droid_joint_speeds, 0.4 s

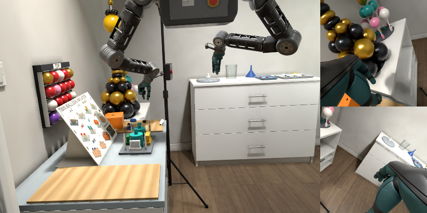R joints 5 43 -47 134 0 -83 61, 370 -139 324, 0 0 -100, 100 -1 0, 96, tips 15 -12 123, 21 106 124, 4 106 125, -13 107 122. L joints -1 38 -34 100 -7 -74 88, 436 321 165, -1 0 -100, -71 -70 1, 15, tips 15 -26 124, 15 -68 126, 7 -43 74, -10 -40 66. Torso joints 575. Base. Camera -1239 100 476, 97 7 -22, 6 -100 -6

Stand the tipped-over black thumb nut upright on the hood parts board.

[0.00, 0.00, 0.00, 0.00, 0.00, 0.00, 0.00, 0.00, 0.000, 0.000, 0.000, 0.000, 0.000, 0.000, 0.000, 0.000, 0.000, 0.000, 0.000, 0.000, -0.30, -0.05, 0.04, 0.10, -0.32, -0.05, 0.43, 0.77, 0.000, 0.013, 0.000, 0.000, -0.013, 0.000, 0.000, 0.000, 0.000, 0.000, 0.000, 0.000, 0.000, 0.000, 0.000, 0.000]
